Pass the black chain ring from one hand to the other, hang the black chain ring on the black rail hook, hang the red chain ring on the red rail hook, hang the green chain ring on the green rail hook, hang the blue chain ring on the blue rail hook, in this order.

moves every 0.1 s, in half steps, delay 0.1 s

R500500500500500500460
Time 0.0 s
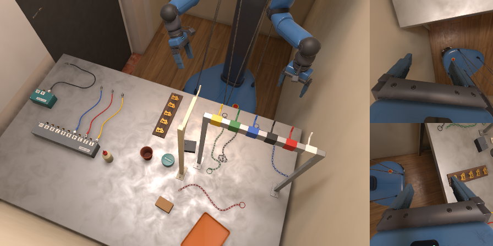C562 R500749460532582453458468415094e516717557 L616751424501599484423512563094e604716510

R508502491500502498460 L491494492496502501500
R519506477501502494460 L477484481489504504500
R533510457504504491500 L461470470484508509500
R546514440505508487500 L445460459481512515500
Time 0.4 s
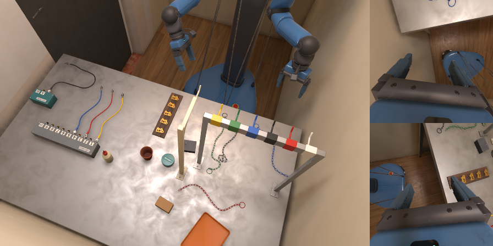C562 R503751457534582454456470415092e516717556 L612748422499598478424513564094e604716510

R555514427505510485460 L438458453480514520500
R558514420508510481464 L436458453482516527500
R561514416510512480500 L437460459486518530500
R563514417509512477500 L442464464488518530500
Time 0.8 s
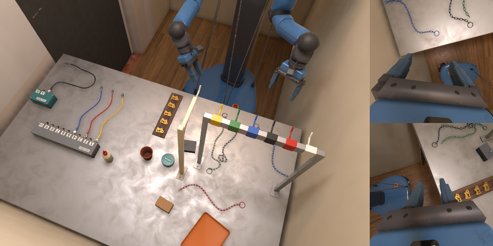C562 R515754440541580456447481417035e513716544 L599739412480592466430510570094e605717506

R562518420509510477500 L452472472490514529500
R562524422508510479500 L465478479495512524500
R559532430507508485500 L480484488499508516500
R550542442506506491500
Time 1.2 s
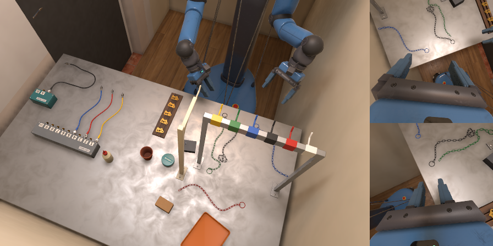C562 R529759422550575458439496421034e511713528 L589733406459584465436501577094e606717500

R538540461503504494500 L498500500
R523528476
R511516488
R505506497 L500498502
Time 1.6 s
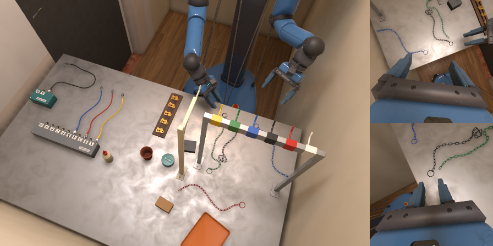C562 R536767414552575458437500422034e513708517 L589733406458584465437500577094e606717499

hold
hold
hold
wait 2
R512504492
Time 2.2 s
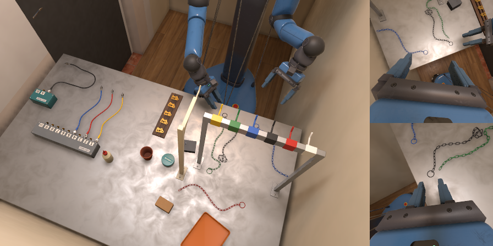C562 R536767414552575458437500422034e513708517 L589733406458584465437500577094e606717499

R524510480
R536514470
R543518468
R538518473
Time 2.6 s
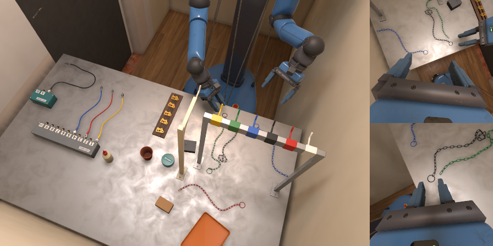C562 R541769410552574458437500422034e514705512 L588733406458584465437500577094e606717499

R526516481
R514518489
R507518495
R502516500500500498500
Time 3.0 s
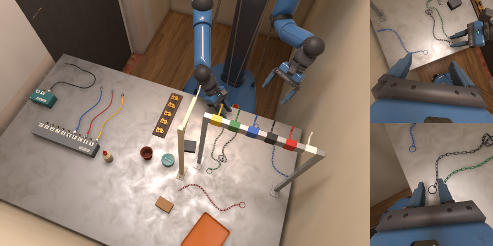C562 R547774405552575458437500422034e517700504 L589733406458584465437500577094e606717499

R500514500
R500510500
hold
R500506500500500500496
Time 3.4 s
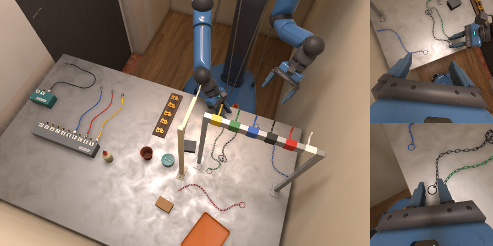C562 R548776405553574458437500422034e516699502 L588733406458584465437500577094e606717499

hold
hold
hold
R502506500502500500496
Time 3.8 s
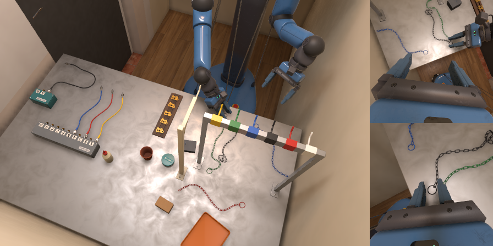C562 R547776405553574458437500422030e516699502 L589733406458584465437500577094e606717499

hold
R504506503502500500496
R504506503
R504506503500500500496
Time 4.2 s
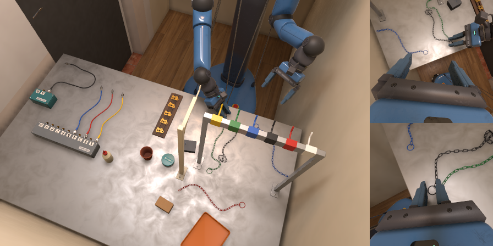C562 R547776404552574458437500422024e516699501 L588733406458584465437500577094e606717499

hold
R504506503502500500496
R502506502502500500505
hold
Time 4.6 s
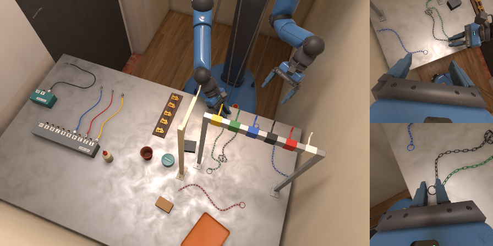C562 R547776404552574458437500423024e517699502 L588733406458584465437500577094e606717499

hold
R502490502 L488490498495502503460
R502472502 L476476497490504508460
R502448500501500496500 L464458497486506511460
R504432501502500492500 L456444494481508515460
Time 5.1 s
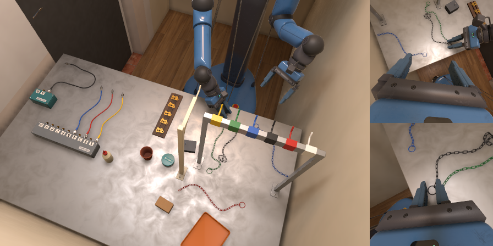C562 R548773404552574458437500422024e517700504 L586730406455581463438501578090e606717499

R509420504503502484500 L451432490479510516460
R516418503505504476500 L451424490478510518473
R518418503508502469500 L457428490478508520500
R518414503510498467500 L465436489476506520500
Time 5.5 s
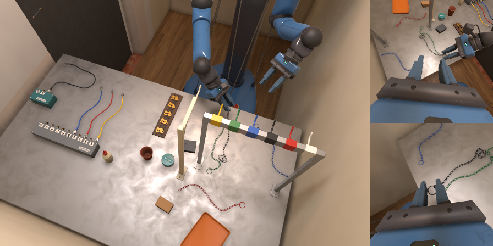C562 R550757405559569458436509424024e516703508 L576716404443569455443506582034e606717499

R516406503511496465500 L471444490476504520500
R512396502511496465500 L474450495476504518500
R502394500509498465500 L474454497474506517500
R492396498509498465500 L471456501474506517500
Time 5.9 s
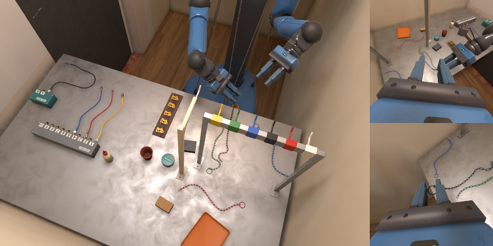C562 R553736406576555464442531425024e513702507 L569703402433551446444513582034e606717500

R473402493513500466500 L463456503475506515500
R454410485516502469500 L456458508475508515500
R441418478518502471500 L450462515473508515500
R433424477521502474500 L447468520473506515500
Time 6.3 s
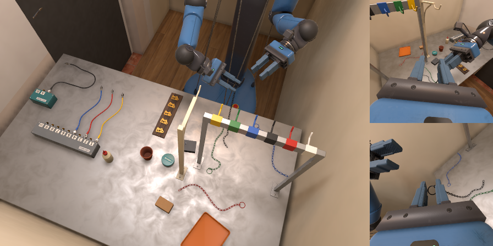C562 R547714404587537468452551429024e508698502 L561693403424531442447522582034e606717505

R431424478525502476500 L444474526473504515500
R433426479527500477500 L442480527474502517500
R436428481527498479500 L437482522474500517500
R440430482526496481500 L432484513475498515500
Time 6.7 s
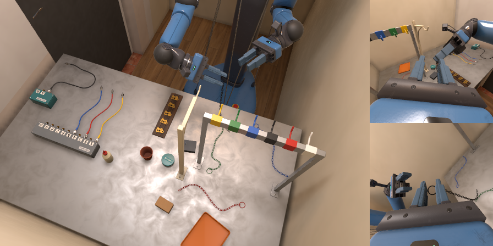C562 R532697399593524473464572441024e499688492 L548688408420510441446532578034e609716514

R450438484524496482500 L430488494481498515500
R460446486519496485500 L431490478486500511500
R475460491514496491500 L443492470
R487472495509498494500 L457494471498500502500
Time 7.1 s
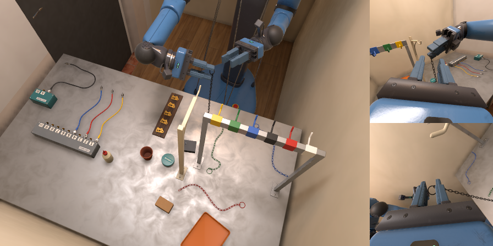C562 R521683396597516479476585454024e491674484 L533684408421492440441538572034e613716511

R496486499 L470494478
R500494502500500498500 L480496486
L491496494
hold
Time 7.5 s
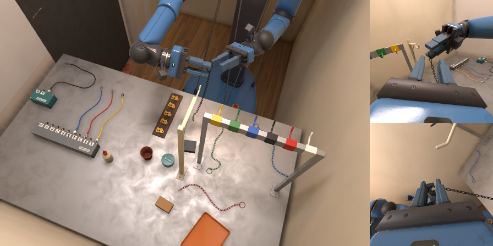C562 R519680395597513481480588457024e489670482 L525684402421491440441538571034e609717503

hold
hold
hold
hold
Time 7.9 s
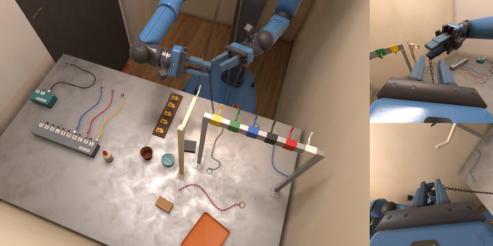C562 R519680395597513481480588457024e489670482 L525683402421491440441538571034e609717502

hold
hold
hold
hold
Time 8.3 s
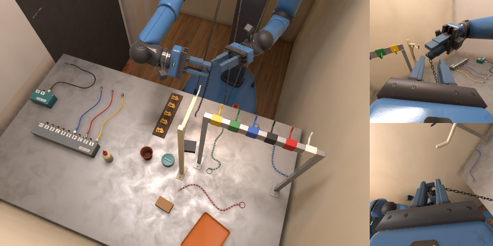C562 R519680395597513481480588457024e489670482 L525683402421491440441538571034e609717502

L489500492
L479502484498500500500
L477502481
L481500484
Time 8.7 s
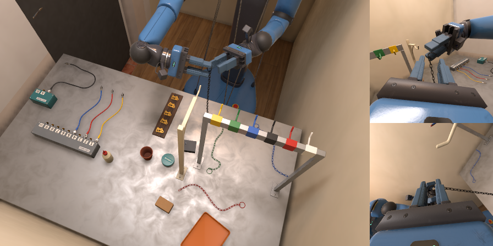C562 R519680395597513481480588457024e489670482 L522684400421490440441539571034e608717500

L484498489
L487498491
hold
hold
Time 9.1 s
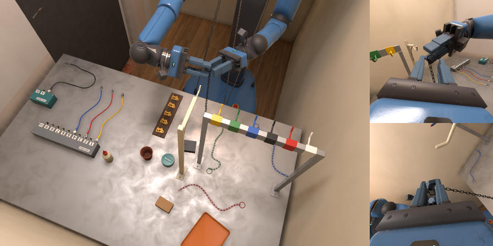C562 R519680395597513481480588457024e489670482 L518684397421490440441539571034e605717496

L500500500
L500500500500500500496
hold
L500500500500500500496
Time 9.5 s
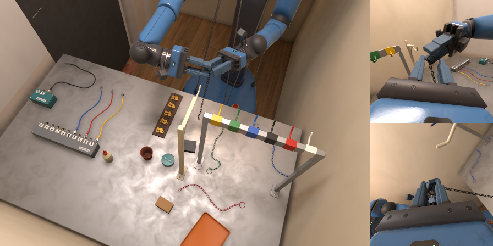C562 R519680395597513481480588457024e489670482 L518683397421490440441539571034e605717496

hold
L502498500500500500496
hold
L500500502500500500496
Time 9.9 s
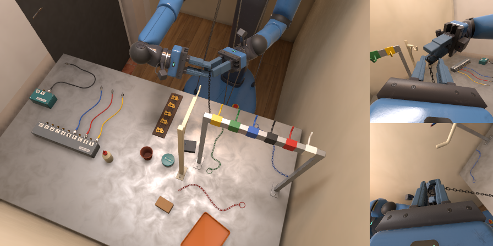C562 R519680395597513481480588457024e489670482 L518683397421490440441539571030e605717496

hold
hold
hold
hold
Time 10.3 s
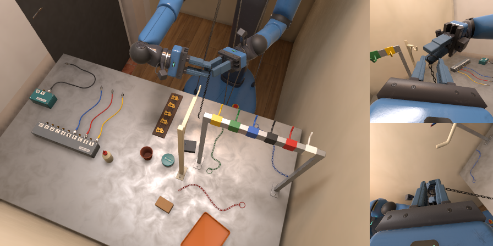C562 R519680395597513481480588457024e489670482 L518684397421490440441539571030e605717496

hold
L500498500500500500496
hold
L500498500500500500496
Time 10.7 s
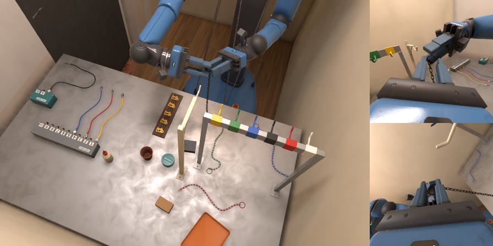C562 R519680395597513481480588457024e489670482 L518684397421490440441539571026e605717496

L502500500500500500496
hold
L500500500500500500496
hold
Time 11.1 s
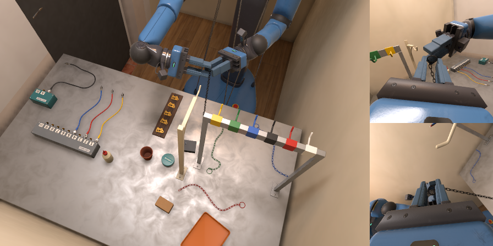C562 R519680395597513481480588457024e489670482 L518683397421490440441539571024e605717496

hold
L500500502500498500505
hold
L502498500500500500500
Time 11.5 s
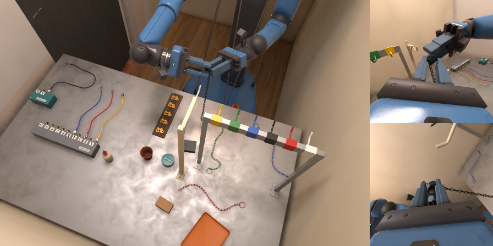C562 R519680395597513481480588457024e489670482 L518684397421490439441539571024e605717496

hold
hold
hold
hold
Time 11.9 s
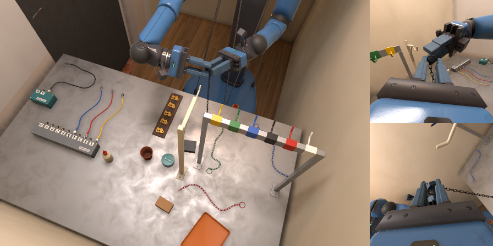C562 R519680395597513481480588457024e489670482 L518683397421490439441539571024e605717496

L500500502
hold
hold
hold
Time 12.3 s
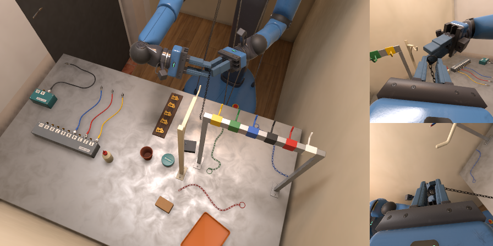C562 R519680395597513481480588457024e489670482 L518683397421490439441539571024e605717496

hold
hold
hold
hold
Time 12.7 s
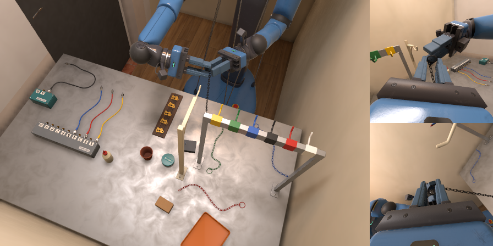C562 R519680395597513481480588457024e489670482 L518684397421490439441539571024e605717496

hold
hold
hold
hold
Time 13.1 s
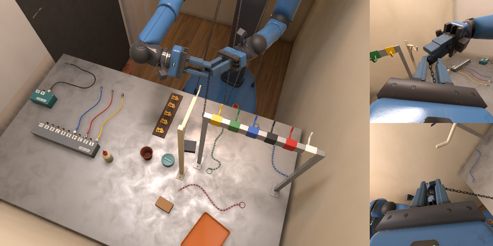C562 R519680395597513481480588457024e489670482 L518683397421490439441539571024e605717496

hold
hold
hold
hold
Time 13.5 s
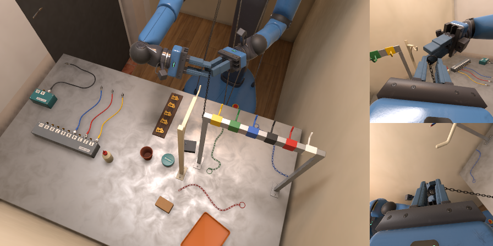C562 R519680395597513481480588457024e489670482 L518683397421490439441539571024e605717496

hold
R500500500500500500512
hold
hold
R500498500
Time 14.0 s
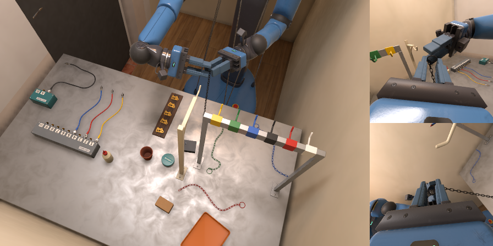C562 R519680395597513481480588457024e489670482 L518684397421490439441539571024e605717496

hold
R489498502
R473496505
R449494510500500502500
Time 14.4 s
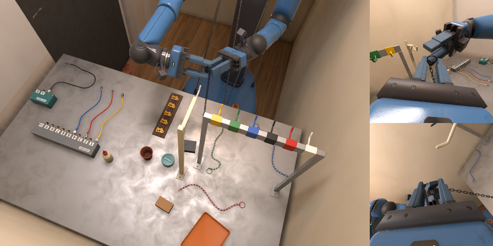C562 R518680395597513481480588457036e489670482 L518684397421490439441539571024e605717496

R428492514 L500498500
R413498516500504508500 L507496493499498494500
R409510519501508516500 L521494484500494488500
R415524520501510525500 L538488475501490482500
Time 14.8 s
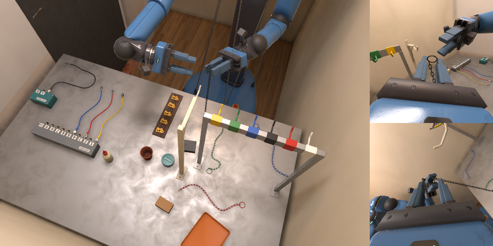C562 R503679398597516479476587458036e481665482 L519683396421492439441540570024e605717495

R424538522502510529500 L551484469503490474500
R428548523504510531500 L560482465506490469500
R426554524508510532500 L564484466508490467500
R426558526510510533500 L559484469507490467500
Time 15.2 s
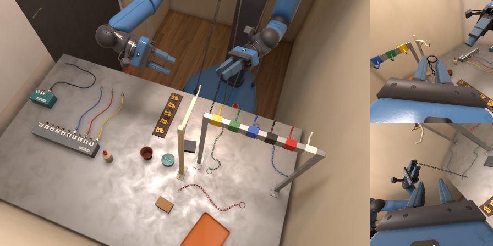C562 R485687403589536473456581462036e474668487 L529680390426507434445549567024e603717491

R424556526510510533500 L554486474503488466500
R422556525510508533500 L549488477502488468500
R424556524510508533500 L549488477502488468500
R428550523508508530500 L554486474505486466500
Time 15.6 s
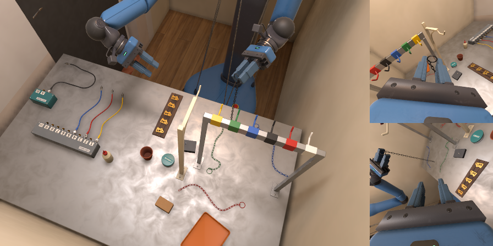C562 R468699409575559470435570472036e470670491 L542677384436527428453560565024e600716481

R435546522509504528500 L557486470507486467500
R446534518506504522500 L557486468506486469500
R463520511503502515500 L557486466506486469500
R480510506502502509500 L555486468507486467500
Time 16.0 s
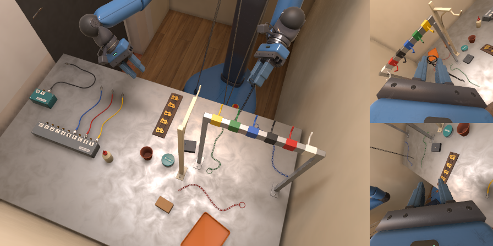C562 R454709414561574471421557479036e467669494 L554675377453544424463568563024e597712468

L551486469505486466500
L548484463504486468500
L546484454506488471500
L541484447505492476500
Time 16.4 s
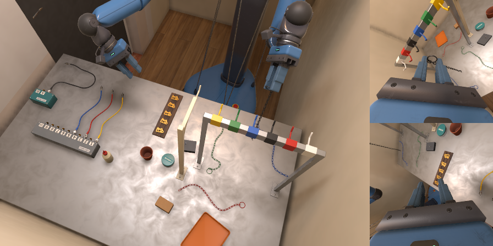C562 R451711414558577472418554480036e467669494 L566672369473556422474574562024e593706455

L533484445503496484500
L523488456503498493500
L514490470501498496500
L507492485
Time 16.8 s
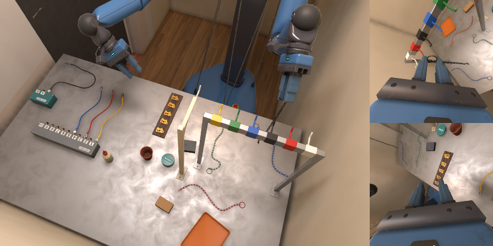C562 R451711414558577472418554480036e467670494 L573669358484562423481575564024e593700445

hold
R500500502 L500498502500500500500
hold
L500500500
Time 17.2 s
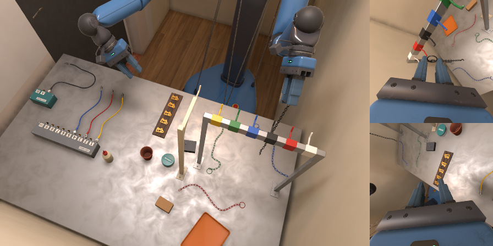C562 R451711414558576472418554480036e467669494 L574668356485562423482575564024e593699443

hold
hold
hold
hold
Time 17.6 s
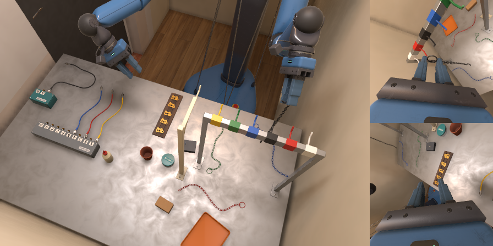C562 R451711414558577472418554480036e467669494 L574668356485562423482575564024e593699443

hold
hold
hold
hold
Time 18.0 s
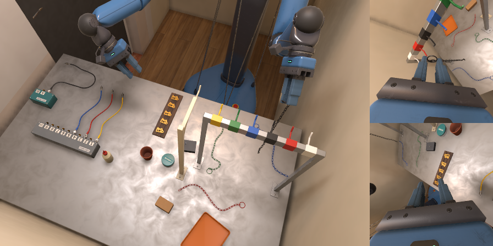C562 R451711414558577472418554480036e467669494 L574668356485562423482575564024e593699443

hold
hold
hold
hold
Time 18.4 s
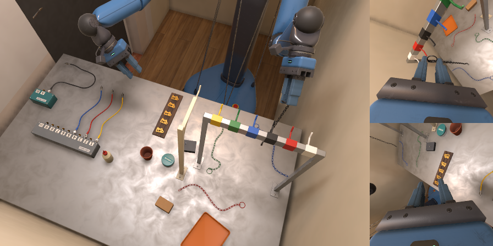C562 R451711414558577472418554480036e467669494 L574668356485562423482575564024e593699443

hold
hold
hold
hold
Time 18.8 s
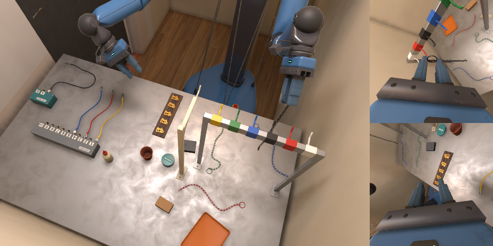C562 R451711414558577472418554480036e467669494 L574668356485562423482575564024e593699443

hold
hold
hold
hold
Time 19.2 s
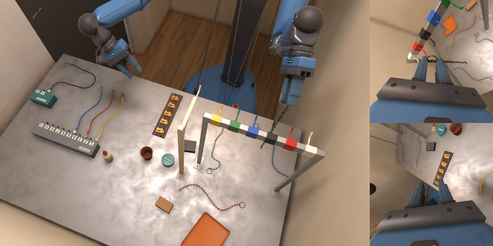C562 R451711414558577472418554480036e467669494 L574668356485562423482575564024e593699443

hold
L491508486
L481518470
L477524463
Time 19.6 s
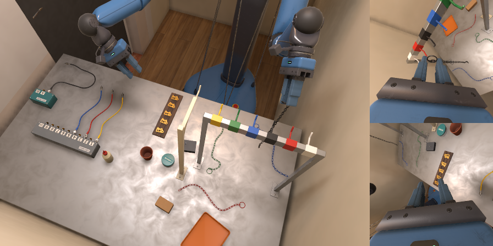C562 R451711414558577472418554480036e467669494 L573669354485562423482575564024e592699443

L477526463
L483526470
L490526478
L493524482
